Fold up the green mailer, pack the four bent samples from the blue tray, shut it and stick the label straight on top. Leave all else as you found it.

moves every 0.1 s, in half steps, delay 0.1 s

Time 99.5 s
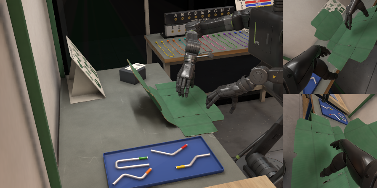C526 R549685629499600499461499408096t515488623i521606624m504607625r487607622l472604602e570634730 L575673557478597506592523467074t515496624i521409625m504406625r488405621l472407608e675618508

R470508499498462499500 L472534557506468520500t500493500i500510500m500512500r500513500
R467508500499462502500 L471534559505468522500t500495500i500505500m500505500r500505500l500505500
R467508500499460502500 L473534564505468522500t500498500i500503500m500505500r500505500l500503500
R467510500500460500500 L488528580503474521500t500497500m501500500
R467510500500460500500 L505522599503482523500t500501500m500501500r500501500
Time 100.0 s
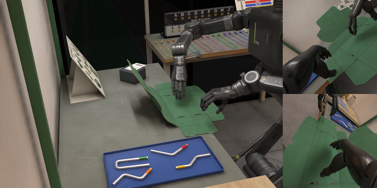C526 R541687629500600499493499400096t515488623i521606624m504607625r487607622l472604602e569633726 L567682572461592503592539493052t515486624i521420625m504418625r488419621l472417609e664635511

R470516499500462500500 L520518610501486522500t500498500i500502500m500501500r500501500e457614560
R473522501499466502500 L524516610500488520500t500501500i501500500m500502500
R484532501499476502500 L516508580498490514500m500502500
R493536501e501514483 L509502539499496506500t500501500i500499500
R500528500e502508492
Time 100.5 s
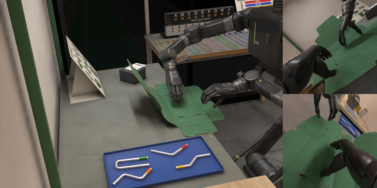C526 R535693628500600498520498402096t515488623i521606624m504607625r487607622l472604602e567637718 L570685594447585498585553502050t515486624i522421625m504420625r488420621l472418609e654662525

R503512499500500500500
hold
hold
R501498503
R501500503
R501506503
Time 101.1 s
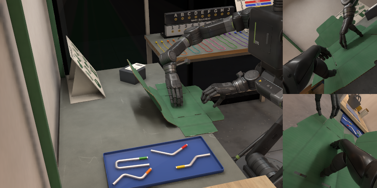C526 R535696628500600498520498402096t515488623i521606624m504607625r487607622l472604602e567638717 L570686594447585499585553502050t515486624i521421625m504420625r488420621l472418609e654662526

R502512501
R502516501m500500501
R502520501
R501524503
R501528503
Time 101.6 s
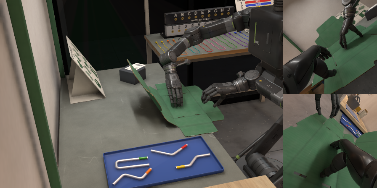C526 R535696628500600497520497402096t515487623i521606624m505606625r487607622l472604602e568639717 L571685595447585499585553502050t515486624i521421625m504420625r488420621l472418609e654662526

Rm499501501
hold
R502530505
Rt499503501
Rm498502502
Rt499504501m498503502
R500530504 L499502502
L521510525500500504500
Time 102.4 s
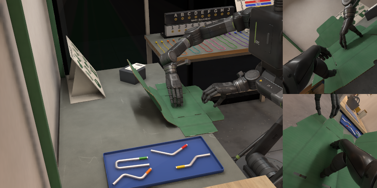C526 R535696628499600496520496402096t515486623i521606624m504605625r487607622l472604602e568640717 L571685595447585499585553502050t515486624i521421625m504420625r488420621l472418609e654662526

Rt500504501 L550522554498500508500
R501532503 L559540562500500509500
Rt500505501m498504500 L544550549e525544538
Rt500506501 L511556525e510526522
Rt500507501 L477548507500500500500e493512515
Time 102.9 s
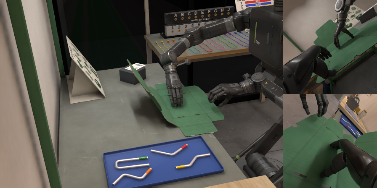C526 R535696628499600496520496402096t515486622i521606624m504606626r487607622l472604602e568640717 L581692605443582498582557502050t515486624i521421625m504420625r488420621l472418609e659671533

Rt500507502 L453530498499500497500e475504511
Rt500507502 L441506499502500492500
Rt500506501 L446472502501500483500
Rm498503501 L459442503502500472500
L456428500500500467500t501495500
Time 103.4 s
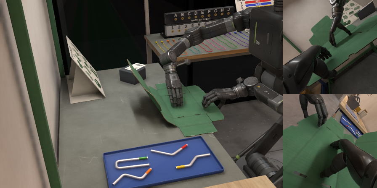C526 R534696628499600496520497402096t515487622i521606624m503606625r487607622l472604602e568639716 L572697606447585498585553502055t514490624i521421625m504420625r488420621l472418609e653673536

L447434496501500463500t501491501e404468509
Rm500502501 L436450491500500461500t502489501
Rm501502501 L431466488501500459500t503488501
L426484488501500459500t503488500
R504532502m501501501 L426498488500500461500t503489500
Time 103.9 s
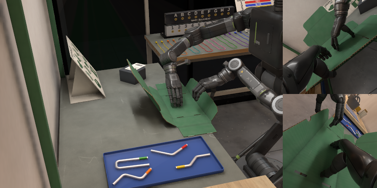C526 R534696628499600497520497402096t515488622i521606624m503607625r487607622l472604602e568639716 L562685605475597499597525503055t514490625i521421625m504420625r488420621l472418609e632666538

L424514487502500468500t503487499
L425526486502500477500
L444524488501500487500t504487499
Rm501500501
L490504498500500500500t503488499
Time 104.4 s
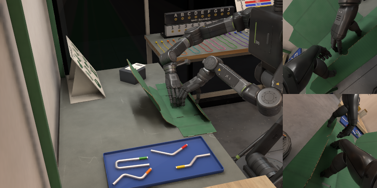C526 R534696628499600497519497402096t516488622i521606624m504607625r487607622l472604602e568639717 L547688602500600500600500503052t515487624i521421625m504420625r488420621l472418609e620661544

hold
Rt499505501
L496500498t501489499
L518474495500502500500
Rm501499501 L546442490500506500500e510478469
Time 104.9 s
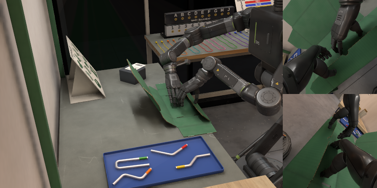C526 R534696628499600497519497402096t516488622i521606624m504607625r487607622l472604602e568639717 L547688602500600500600500502049t516484624i521421625m504420625r488420621l472418609e619661544

L573432476500510500500t500493499e525472450
Rt498506501 L588444461500512500500t499497500e547474436
Rm501498502 L588470448500514500500t499500500
L578492439498516499500t499506500
L563512434499514497500t499508500
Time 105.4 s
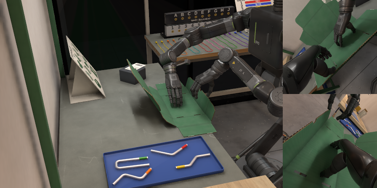C526 R534696628499600497519497402096t516488622i521606624m504608625r487607622l472604602e568639716 L565676595499600500600501493041t516477624i521421625m504420625r488420621l472418609e627656533

L550524433501512498500t499507500
L524542447501508498500
Rt497506502 L497560468
Rm501497502 L462554483
L435530488
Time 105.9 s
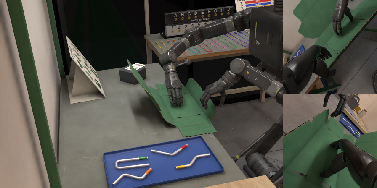C526 R534696628499600496519496402096t515487622i521606624m504607625r487607622l472604602e568639717 L572685583500600500599500486049t515485624i521421625m504420625r488420621l472418609e646652521

L417506495
L415498507
Rt498506501 L423498524t500500501
L433496540
Rm501499501 L453496560
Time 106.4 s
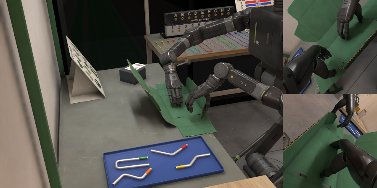C526 R534696628499600496519496402096t515487622i521606624m504606626r487607622l472604602e568640717 L554687584500600500599500486053t514488624i521421625m504420625r488420621l472418609e636656527

Rt497506501 L476496572t502496500
L504498577
L526498573e477514531
L527500552t502498500
Lt502499500
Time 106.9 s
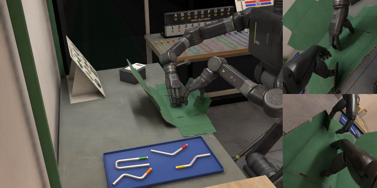C526 R534696628499600497519497402096t515488623i521606624m504607625r487607622l472604602e568639717 L553686601500600500599500486049t514485624i521421625m504420625r488420621l472418609e625660538

Rm501497501 Lt502500500
Lt502500500
Lt502501500
Rm501497502
hold
L496504498t501502500
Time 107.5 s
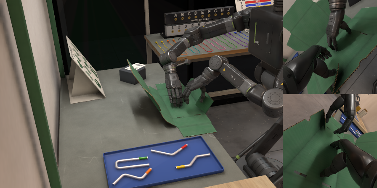C526 R534696628499600497519497402096t515488623i521606624m504607625r487607622l472604602e568639717 L554686603500600500599500486049t515484624i521421625m504420625r488420621l472418609e624660539

Rm501496502
L496504498
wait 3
Lt500501500
hold
Rm501495502
Rt496505500 Lt500502500
hold
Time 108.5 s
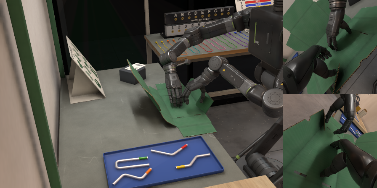C526 R534696628499600497519497402096t515488623i521606624m504607625r487607622l472604602e568639717 L554686602500600500599500486050t516485624i521421625m504420625r488420621l472418609e624660539

hold
Rt495506501 Lt499501500
hold
hold
Rm501495502
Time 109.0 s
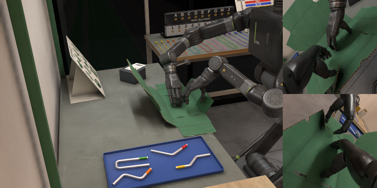C526 R534696628499600496519497402096t515487622i521606624m504606625r487607622l472604602e568639717 L554686602500600500599500486050t515486624i521421625m504420625r488420621l472418609e624660539

Rm501495502
Rm501495502
Rm501495503
hold
Rt496507501 Lt501501500
hold
Rm501495502
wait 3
Rm501495501
hold
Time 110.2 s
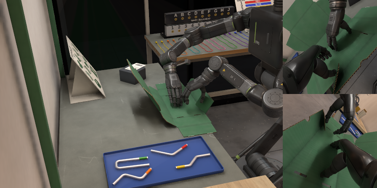C526 R534696628499600496519496402096t515487622i521606624m504607626r487607622l472604602e568639717 L554686602500600500599500486051t515486624i521421625m504420625r488420621l472418609e624660539

hold
Lt501500501
hold
hold
L492458490
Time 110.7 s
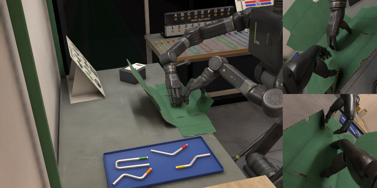C526 R534696628499600497519497402096t515487622i521606624m504607625r487607622l472604602e568639717 L554686602500600500599500486050t515486625i521421625m504420625r488420621l472418609e624660539

L483418479
L470404464500496504500
L463430452500494509500t500500499
Rm502494502 L448460432501492516500
L436482418503490521500
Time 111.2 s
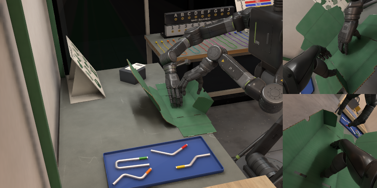C526 R534696628499600497519497402096t515487622i521606624m504607625r487607622l472604602e568639717 L548670595496600500599504488050t515486625i521421625m504420625r488420621l472418609e620654537

L430496408502488525500
L429502410502490525500
L429518419502492521500
L427536425500494513500
L427554434e497502503
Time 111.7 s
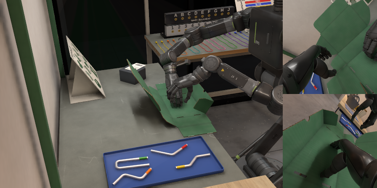C526 R534696628499600497519497402096t515487622i521606624m504607625r487607622l472604602e568639717 L531670574477597501597523496050t515486624i521421625m504420625r488420621l472418609e627653531

L431562440
L448568459
L470572480
L487574494
L498570499
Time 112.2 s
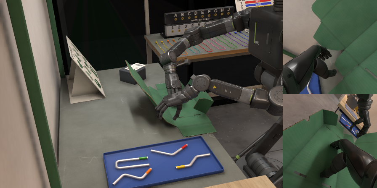C526 R534696628499600496519497402096t515487622i521606624m504607625r487607622l472604602e568639717 L518686563476597500597524497050t515486624i521421625m504420625r488420621l472418609e625655533

Rm501494503 L512546503
L528520506
L544490509501500503500
L554476512500500504500
Rt495507501 L559470516
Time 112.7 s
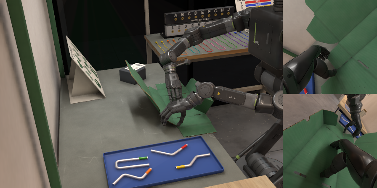C526 R534696628499600496519496402096t515487622i521606624m504606626r487607622l472604602e568639717 L525692565475597501597525497051t515486624i521419625m504420625r488420621l472418609e630659533

Rm500494502 L559470525i500503500
L553474538502504492500i500505500
L542478548500510485500i501505500
L526484558499518478500i501504500
Rt496507501m501495501 L509486561496524474500i501503500
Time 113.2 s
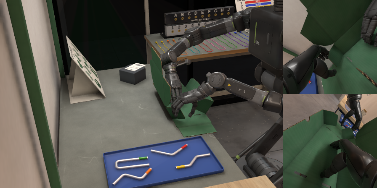C526 R534696628499600496519496402096t515487622i521606624m504606626r487607622l472604602e568640717 L537685572478598501597522494050t515486624i520421625m504420625r488420621l472418609e637659529

L491492564496530474500i501502500
L473498560496532476500
L456504553496530480500i501500500
Rt497507501 L448506542496524485500
Rm502495502 L461506524497514492500i500498500
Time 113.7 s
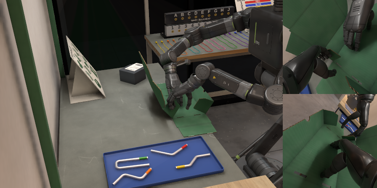C526 R534696628499600497519497402096t515487622i521606624m504606625r487607622l472604602e568639717 L534684586498600501596502470049t515486624i521423625m504420625r488420621l472418609e622654535

Li500498500
Li500498500
Li500498500
Li500498500
Li500498500
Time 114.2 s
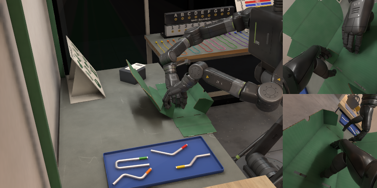C526 R534696628499600497519497402096t515487622i521606624m504607625r487607622l472604602e568639717 L531685588500600500594500467050t515486624i521422625m504420625r488420621l472418609e617653539

Li500498500
Rm501494503
Li500498500
hold
Rt497506501
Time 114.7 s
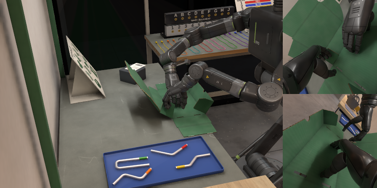C526 R534696628499600496519496402096t515487622i521606624m504607625r487607622l472604602e568639717 L530685588500600500594500467050t515486624i521421625m504420625r488420621l472418609e617653539

hold
L501484498501496503500t500505500i500493500m500495500r500495500l500497500
Rm500494502 L509444495504486511500t500510500i500487500m500490500r500490500l501494500e510484478
L520414489505476518500i500486500e519482469
L530416478505470522500i500490499
L536440470504466524500i500497500l500498499
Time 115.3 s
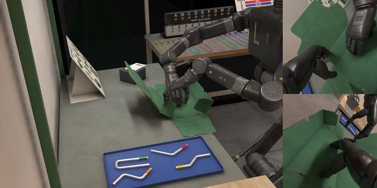C526 R534696628499600496519496402096t515487622i521606624m504607626r487607622l472604602e568639717 L532676587493600501597507475068t515494624i521409625m504412625r487412621l473412609e619651536

L537464462503466523500i500504500l499497499
Rm501494501 L542482456503466523500l499498500
L552500449502470525500i500504500l500500501
L564512441500474529500l500499500
L578526435497478530500
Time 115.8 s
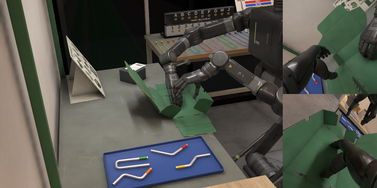C526 R534696628499600496519497402096t515487622i521606624m504606625r487607622l472604602e568639717 L542667578472596499596528503071t515496624i521410625m504411625r488410621l472409609e633654528

L588536433497480531500
L593548437496484533500
L590556449495488535500e646478474
L584566461493494534500
L572572473492498532500
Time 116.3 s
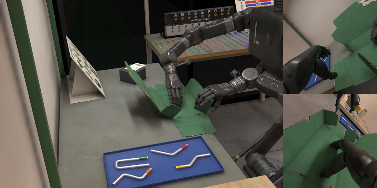C526 R534696628499600497519497402096t515487622i521606624m504606625r487607622l472604602e568639717 L562675562447584491583554516070t515496624i521410625m504411625r488410621l472408608e667653518

Rm501494503 L549582480493496530500
L520586485494492528500
L485572489495488520500e517572554
Rm502494502 L459550488495488515500e487566547
L436528486496490509500
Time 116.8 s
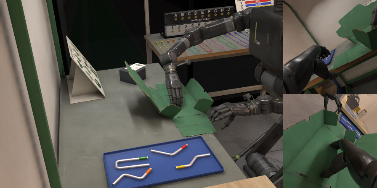C526 R534696628499600496519496402096t515487622i521606624m503606625r487607622l472604602e568640717 L572692558429568484567573516070t515496624i521410625m504411625r488410621l472408608e685660525

L433514487498490505500
L451476491498484504500
L475444497500476500500
L489422506502470495500
L488420512505466489500t501496501e445530528
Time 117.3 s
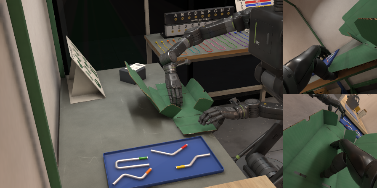C526 R534696628499600496519496402096t515487622i521606624m504606625r487607622l472604602e568639717 L561691555428564473560577522074t514499624i521410625m504411625r488410621l472408608e677671533

L485422518508466486500t501496501e428536537
L485426524509470484500t501495501
L482432536511482481500t502494501
Rm503494502 L479436545512492479500t502494501
L477444555513502477500t502493501
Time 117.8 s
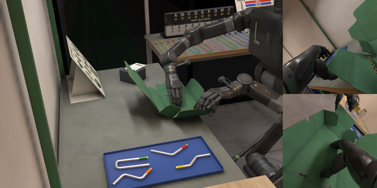C526 R534696628499600496519497402096t515487622i521606624m503606625r487607622l472604602e568639717 L559674559444573462560568542073t514498624i521410625m504411625r488410621l472408608e661679542

Rt498506501 L476454562513506477500
L474464567513510477500e408498543
Rm503494502 L474472572514514478500e414492544
L474484572512518479500e431492541
L477494569510520483500t502500499e447494539
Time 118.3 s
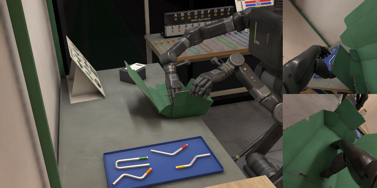C526 R534696628499600496519497402096t515487622i521606624m504607625r487607622l472604602e568639717 L554664575456586473574551545067t515493625i521410625m504411625r488410621l472408608e639680553

L485500546505514489500
Lt501502499
Rm503493502 L497500503t500503500
Rt497506501 Lt500503500
Lt500503500
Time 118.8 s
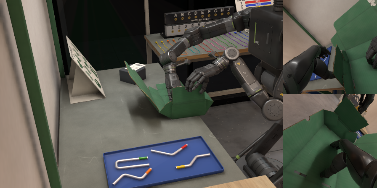C526 R534696628499600496519497402096t516487622i521606624m504607625r487607622l472604602e568639717 L551663584461590481581543539068t515494624i521410625m504411625r488410621l472408608e632679558

L499498497503502499500t500503500
L502480481506510492500
L504462467507518484500
L499454464507522479500
L493460473508526477500
L489466482507526479500
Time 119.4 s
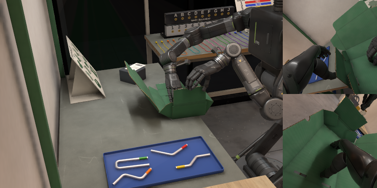C526 R534696628499600496518497402096t516487622i521606624m504607625r487607622l472604602e568639717 L552657580468594489588534532071t515496624i521410625m504411625r488410621l472408608e629676554

L488470483505526480500
L492480490504518486500
hold
Lt500499500
Rm503493501
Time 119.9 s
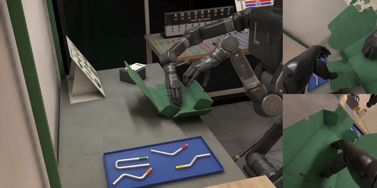C526 R534696628499600496518497402096t516487622i521606624m504607625r487607622l472604602e568639717 L551652577480598497596520518071t515496624i521410625m504411625r488410621l472408608e623669551

hold
R506524505t498514504i500497501m501493501r500497500l500498501 L497500501500502500500t500502500i500498500m500498500r500498500l500498499
R509486509504498495500t499518503i500492501m500490501r500492500l500494503 L495504506499514497500t500508500i500493500m500492500r500492500l500494497
R511444514506502496500t499520503i500489501m500486501r500489500l500492504 L495506511498528495500t500512500i500491501m500487500r500488500l500493497
R511412518503510497500i500487500m500487500r500489500 L496508514497538492500t500513499i500487499m500486500r500489500l499488494
